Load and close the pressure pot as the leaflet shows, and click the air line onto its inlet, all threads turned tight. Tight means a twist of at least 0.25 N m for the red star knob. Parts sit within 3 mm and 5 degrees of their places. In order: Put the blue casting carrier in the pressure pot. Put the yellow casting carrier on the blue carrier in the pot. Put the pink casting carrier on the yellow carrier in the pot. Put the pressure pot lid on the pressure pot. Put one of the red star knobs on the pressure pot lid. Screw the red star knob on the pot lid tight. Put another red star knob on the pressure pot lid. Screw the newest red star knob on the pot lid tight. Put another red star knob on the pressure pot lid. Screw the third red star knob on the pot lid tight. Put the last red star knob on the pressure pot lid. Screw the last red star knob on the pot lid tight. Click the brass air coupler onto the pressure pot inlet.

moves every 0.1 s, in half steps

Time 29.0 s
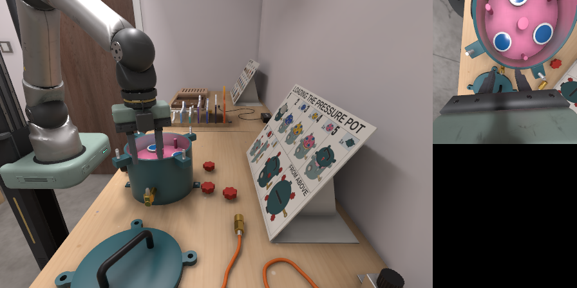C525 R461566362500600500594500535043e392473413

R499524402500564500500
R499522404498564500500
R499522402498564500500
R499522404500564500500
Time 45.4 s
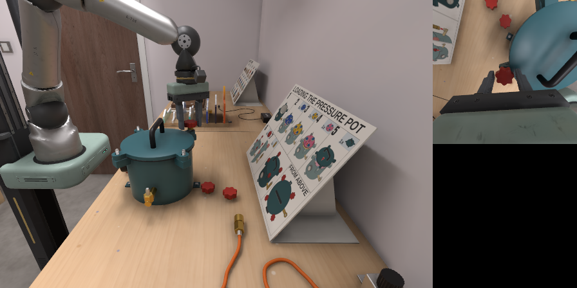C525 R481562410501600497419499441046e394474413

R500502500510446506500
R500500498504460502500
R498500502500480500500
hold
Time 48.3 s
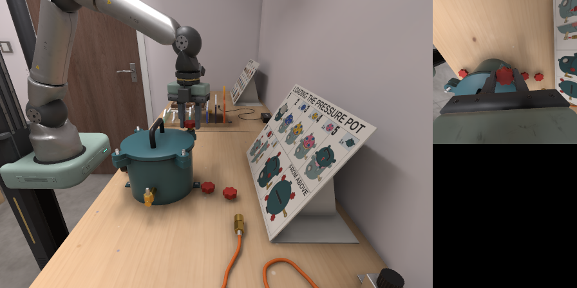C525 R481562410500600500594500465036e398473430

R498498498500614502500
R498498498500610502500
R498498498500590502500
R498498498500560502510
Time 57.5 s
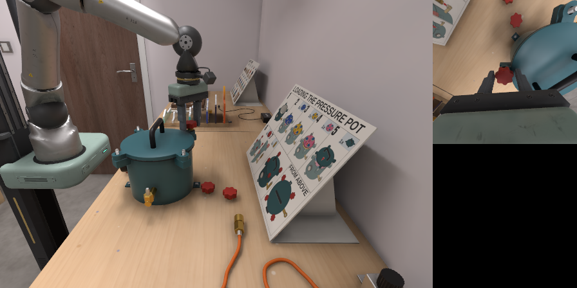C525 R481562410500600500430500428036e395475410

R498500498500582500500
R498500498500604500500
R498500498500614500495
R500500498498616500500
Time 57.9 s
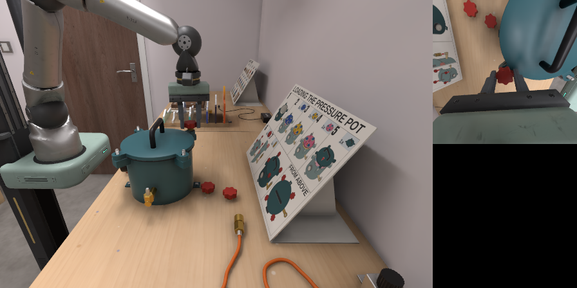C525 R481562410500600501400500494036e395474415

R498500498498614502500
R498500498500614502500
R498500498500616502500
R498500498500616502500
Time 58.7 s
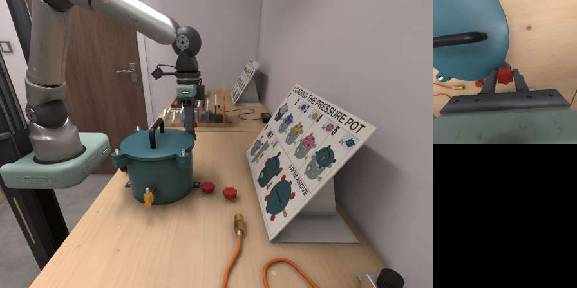C525 R481562410501600500515500599036e397473424

R498500498500614502500
R498500498500616502500
R498500498500616500500e502500508
R498500498500614500500
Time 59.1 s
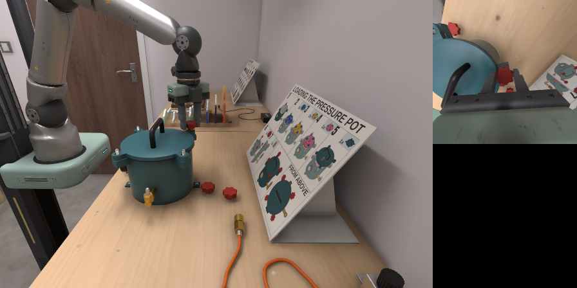C525 R481562410500600500586500551036e397473427

R498500498500614500500
R498500498500614500500
R498500498500614502500
R498498498500616502500
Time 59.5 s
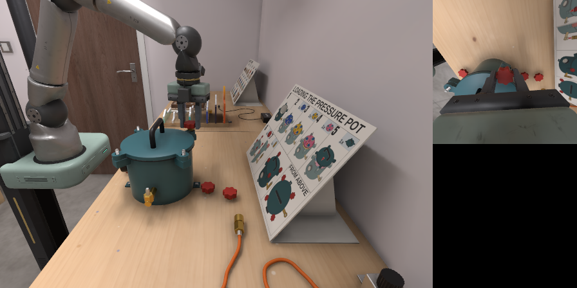C525 R481562410500600500594500466036e398473430

R498498498500616502500
R498498498500610502500
R498498498500590502500
R498498498500560502510
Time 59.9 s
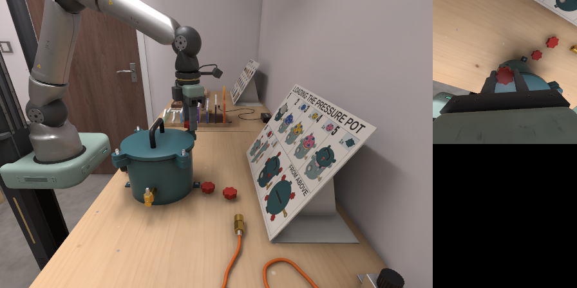C525 R481562410501600500540500408036e399473434

R498498498500510502500
R500498500500460502500
R500502500500420500500
R500502500500396500500
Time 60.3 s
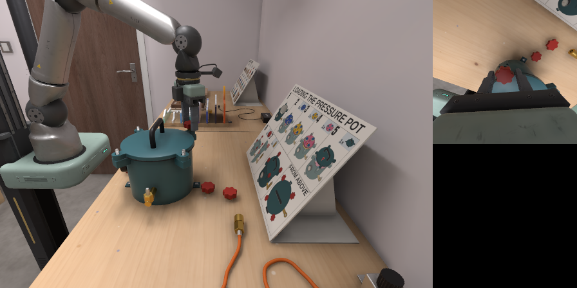C525 R481562410500600500560500420046e399473433

R500500500500388500500
R500500500500386500500
R500500500500384500500
R500500500500384500500
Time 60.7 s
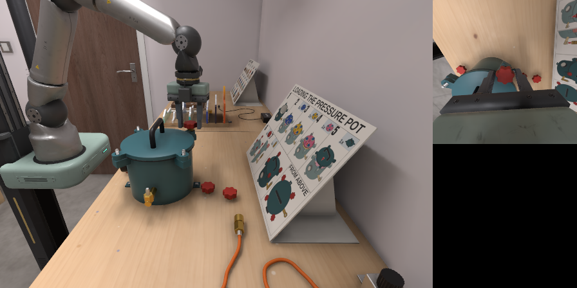C525 R481562410500600500600500495046e398473430

R500500500502386500500
R500500500502386500500
R500500500500386500500e497502478
R500500502500386500500
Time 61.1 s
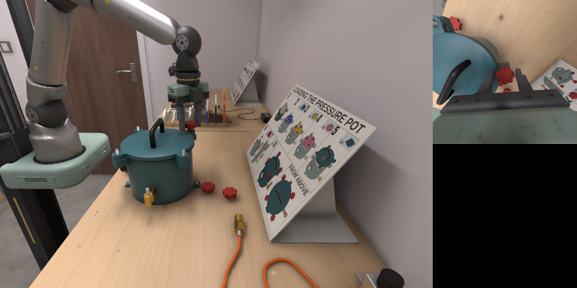C525 R481562410500600500567500575046e397473426

R500500500500386500500
R500500500500386500500
R500500500500386500500
R500500500500386500500
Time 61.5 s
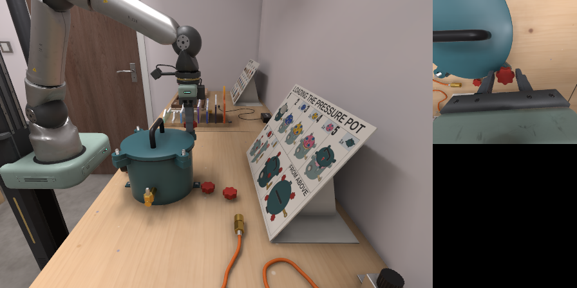C525 R481562410500600500484500599046e396473422

R500500500500386500500
R500500500500386500500
R500500500502386500500
R500500500500386500500
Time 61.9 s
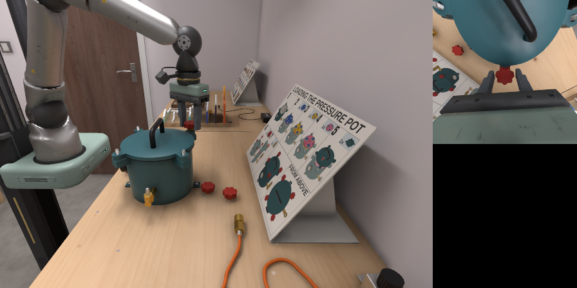C525 R481562410500600500414500550046e396474418

R500500500500386500500
R500500500500384500500
R500500498502386498500e495504472
R500500500502390500500
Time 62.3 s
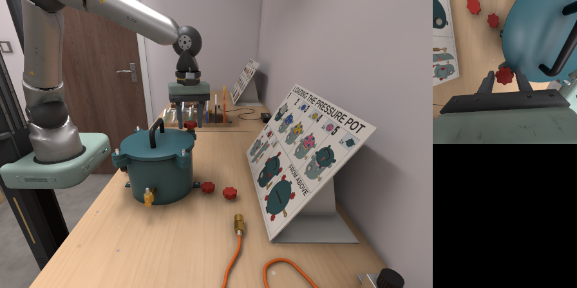C525 R481562410500600500406500465046e395474413

R500500500500410500500
R500500502500436498500
R500500500500466500500
hold
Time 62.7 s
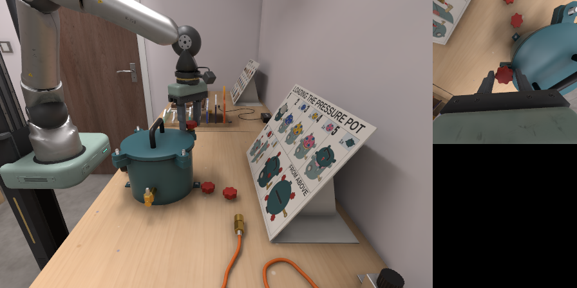C525 R481562410500600500436500423046e395475410

R500500500500500500500
hold
R500500500500504500485
R500502500500524500500
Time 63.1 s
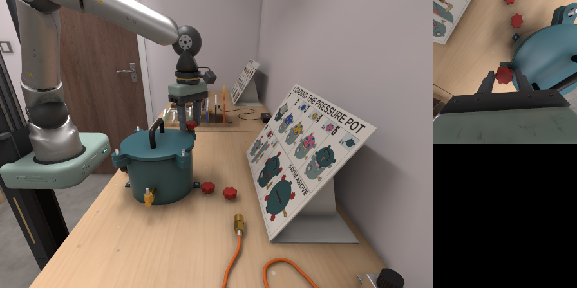C525 R481562410500600500435500424046e395475410

R500500500500552500500
R498500498500582500500
R498500498500604500500
R498500498500614500500
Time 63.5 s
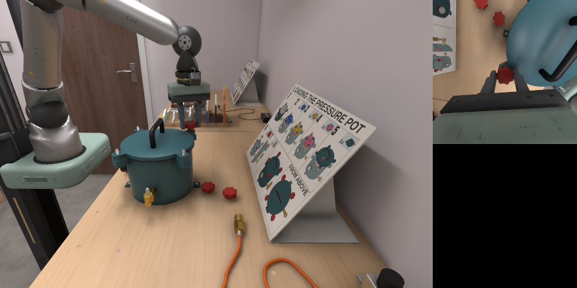C525 R481562410500600500404500472037e395474414

R498500500500616500500
R498500498500616502500
R498500498500616502500
R498500498500614502500
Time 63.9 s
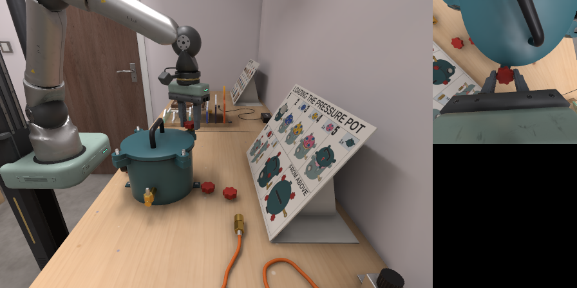C525 R481562410501600500418500557037e396473419

R498500498500614502500
R498500498500616502500
R500500498500616502500
R500500498500614502500
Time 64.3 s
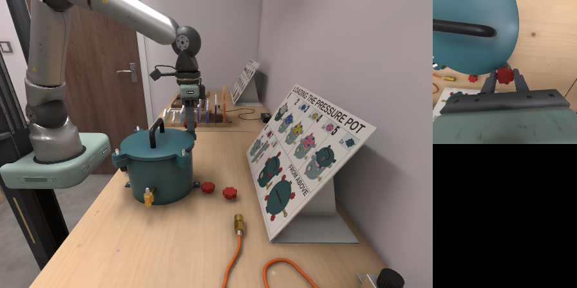C525 R481562410501600500493500600037e396473423

R500500498500614502500
R500500498500614500500e502500508
R500500498500616500500
R500500498500616500500
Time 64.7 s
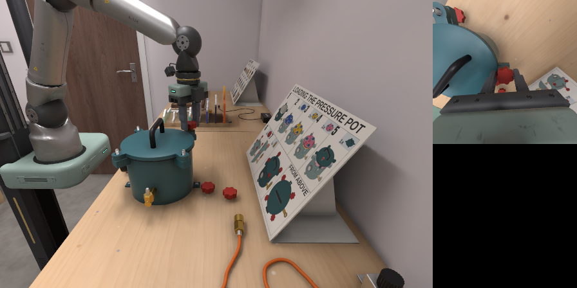C525 R481562410500600500573500569037e397473426

R500498498500614500500
R498498498500614500500
R498498498500614500500
R498498498500614500500
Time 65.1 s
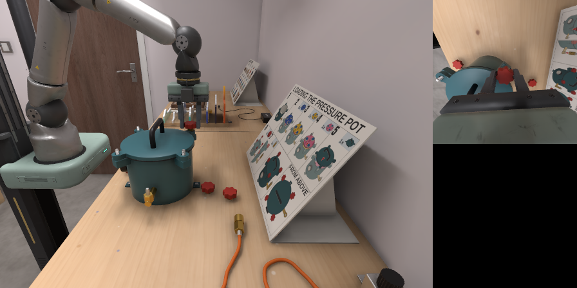C525 R481562410500600500599500487037e398473430

R498498498500616500500
R498498498500616502500
R498498498500610502500
R498498498500590502500
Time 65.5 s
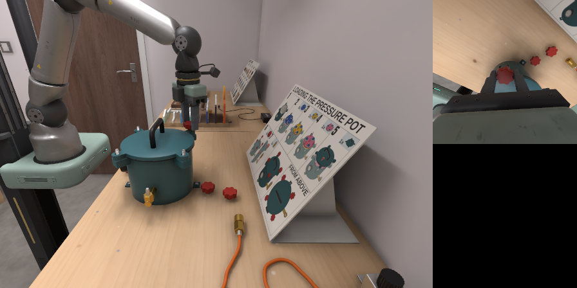C525 R481562410501600500553500415037e399473433

R498498498500560502510
R498498498500510502509
R498500500500462500500
R500502500500424500500
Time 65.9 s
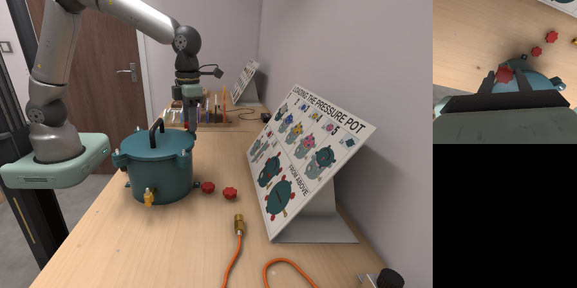C525 R481562410500600500543500410046e399473434

R500500500500400500500
R500500500500392500500
R500500500500392500500
R500500500500392500500
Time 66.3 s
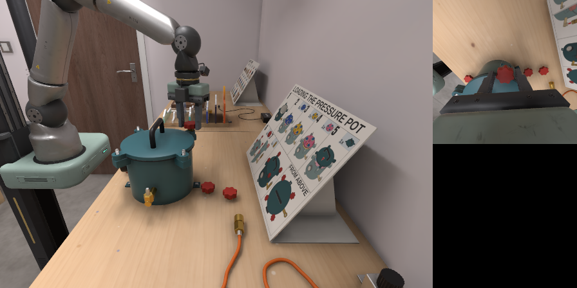C525 R480562410500600500595500468046e398473431

R500500500500390500500
R500498500500390500500
R500498500500392500500e497500478
R500500500500392500500
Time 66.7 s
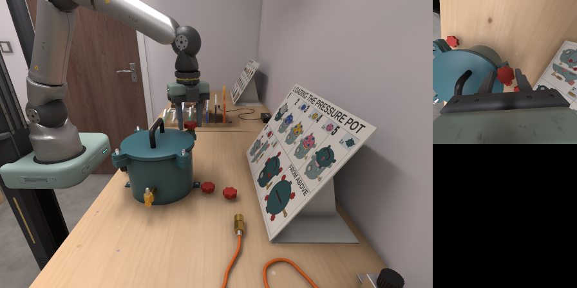C525 R481562410500600500586500550046e397473427

R500500500500390500500
R500500502500390502500
R500500500500390500500
R500502500500392500500
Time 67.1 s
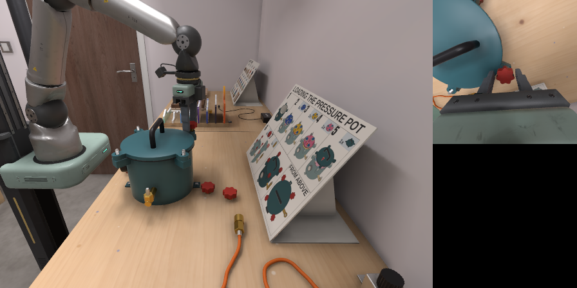C525 R481562410500600500519500598046e396473424

R500500500500392500500
R500500500500390500500
R500500498500390500500
R500500500500392500500
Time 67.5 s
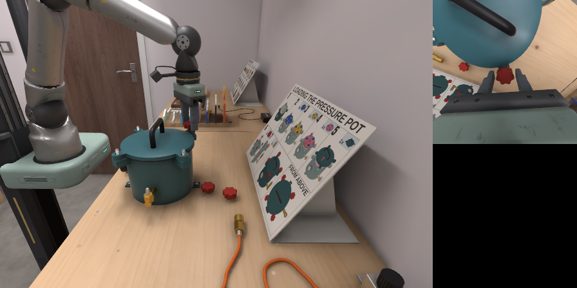C525 R480562410500600500439500579046e396473420

R500500500500392500500
R500500500500390500500
R500500500500390500500
R500500500500390500500e497506474
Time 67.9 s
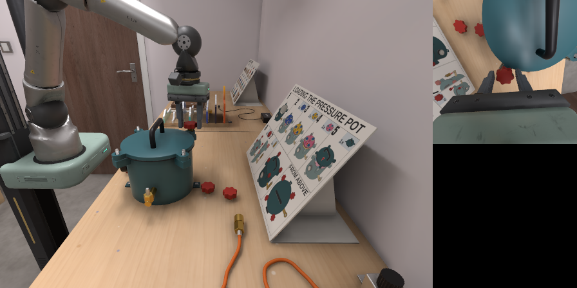C525 R481562410500600500400500506046e395474416

R500500500500396500500
R500500500500416500500
R500500502500438500500
R500500500500468500500
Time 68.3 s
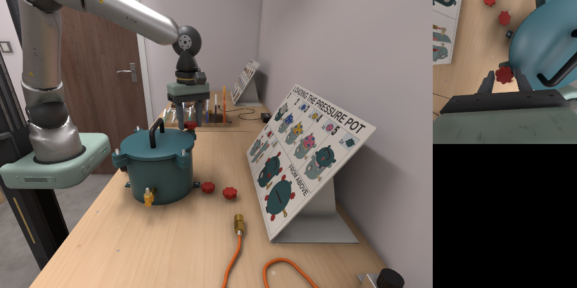C525 R480562410500600500417500444046e395475412

hold
hold
R500500502500500500500
R500500500500500500483
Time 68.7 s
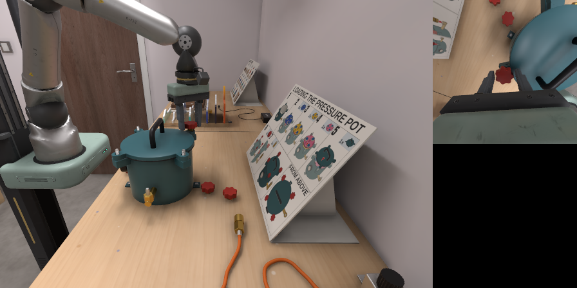C525 R481562410500600500419500441046e395475412

R500500500
R500500500500504500500
R498500498500524500500
R498500498500548500500
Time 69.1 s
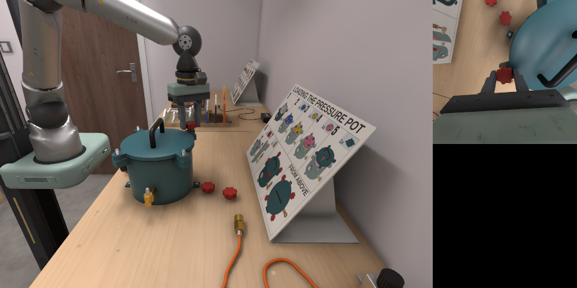C525 R481562410500600500413500451037e395475412

R498500498500576500500
R498500498500600500500
R498500498500608500500
R498500498500610500500
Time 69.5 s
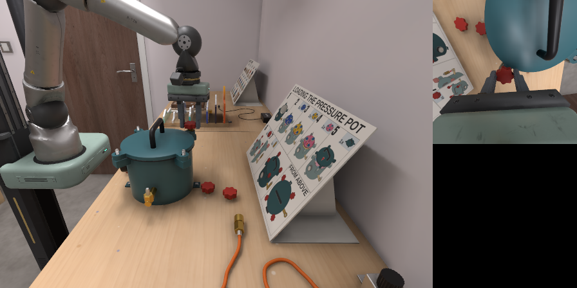C525 R481562410500600500403500523037e395474416

R498500498500612500500
R498500498500612500500
R498500498500610500500
R498500498500610500500
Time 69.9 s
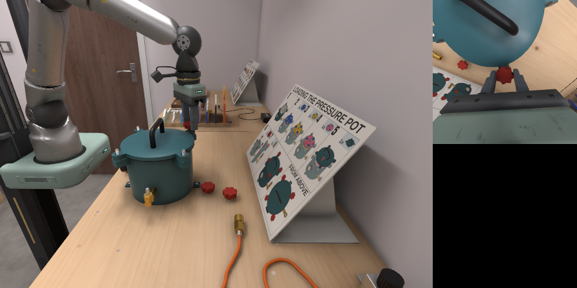C525 R481562410500600500453500588037e396473421

R498500498500610500500
R498500498500612500500
R498500498500612500500
R498500498500610502500
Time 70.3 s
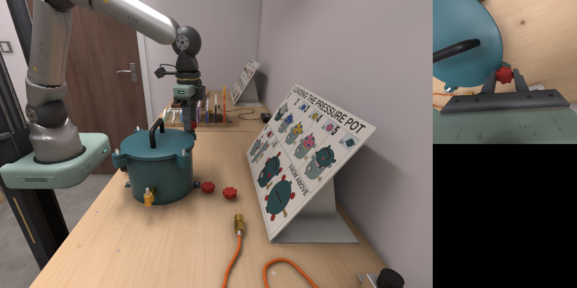C525 R481562410500600500535500594037e397473424

R498500498500610502500
R498500498500610500500
R498500498500610500500
R498500498500610502500e502500508
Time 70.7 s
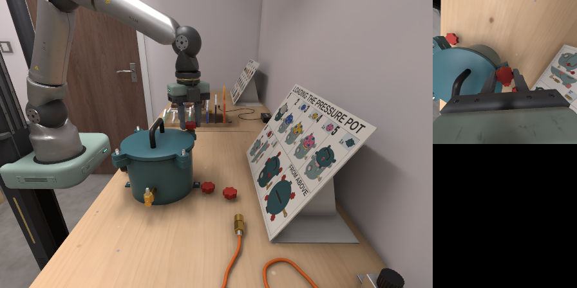C525 R481562410501600500589499546037e397473428

R498500498500612502500
R498500498500610502500
R498500498500610502500
R498498498500608502500
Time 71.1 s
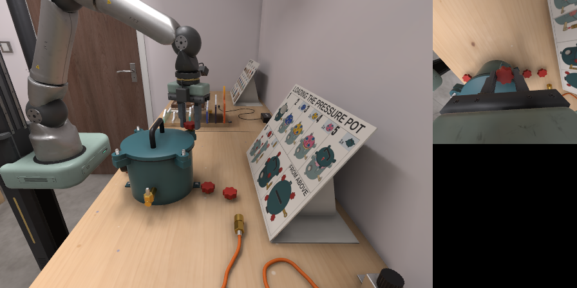C525 R481562410501600500593499463037e398473431

R498498498500590502500
R498498498500572502500
R498498498500558502500
R498498498500550502500
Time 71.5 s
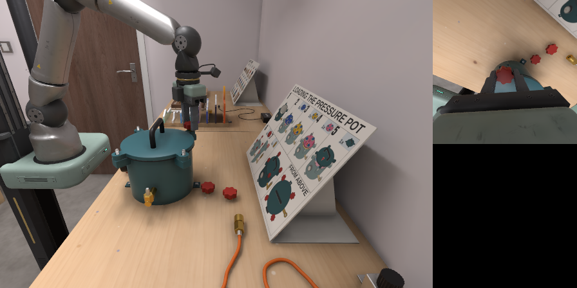C525 R481562410501600500555500416037e398473433

R498498498500538502500
R500498498500528500500
R502498500500516500500
hold
